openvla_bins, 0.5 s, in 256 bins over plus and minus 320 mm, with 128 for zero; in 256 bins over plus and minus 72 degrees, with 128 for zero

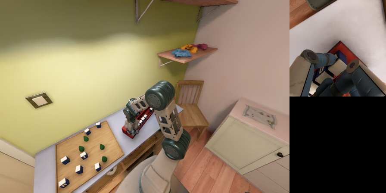R -100 285 788, -4 75 66, -84 -39 39, 19, tips 0 -18 158, -23 0 98, 0 20 159, -21 0 125. Base. Camera 1574, 0 -79 -62

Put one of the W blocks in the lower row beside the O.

128 128 128 128 128 128 58 128 120 128 128 128 128 128 135 130 128 128 128 128 128 128
